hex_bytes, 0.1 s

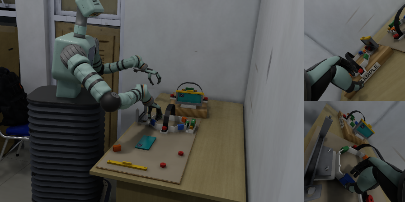R 51 626 1636, 1 100 2, 84 -2 55, 27, tips 13 18 105, 17 58 106, 3 58 105. L 58 531 2073, 30 95 -5, -94 31 16, 26, tips 13 -20 104, 18 -58 105, 3 -59 106. Base. Camera 685, 2 30 95, 100 -6 0

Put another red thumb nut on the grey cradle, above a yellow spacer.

7F580172A80080080062280080080080080F802800814800800800800800800800AD2800800800800800800800800800800800800
